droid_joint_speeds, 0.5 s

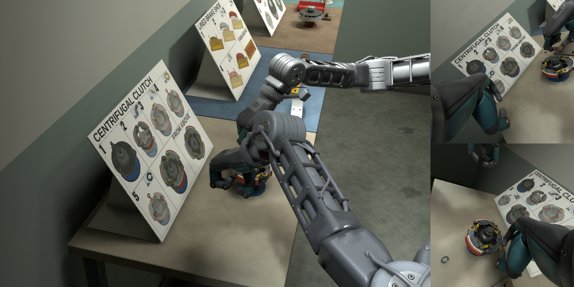R joints 53 34 -53 102 60 -71 5, 554 -60 88, -1 0 -100, 65 76 0, 3, tips 18 33 106, 19 59 108, 7 44 67, -10 42 59. L joints 65 65 -60 121 63 -72 37, 521 228 160, 0 1 -100, -95 30 0, 7, tips 17 -31 107, 18 -63 108, 6 -43 74, -10 -40 66. Torso joints 289. Base. Camera 290 990 802, 28 -79 -55, -94 -34 1

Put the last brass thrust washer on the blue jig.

[-0.02, -0.01, -0.01, -0.01, -0.02, 0.02, 0.01, 1.00, 0.000, 0.000, 0.000, 0.000, 0.000, 0.000, 0.000, 0.000, 0.000, 0.000, 0.000, 0.000, 0.00, 0.00, 0.00, 0.00, 0.00, 0.00, 0.00, 0.92, 0.000, 0.000, 0.000, 0.000, 0.000, 0.000, 0.000, 0.000, 0.000, 0.000, 0.000, 0.000, 0.000, 0.000, 0.000, 0.000]
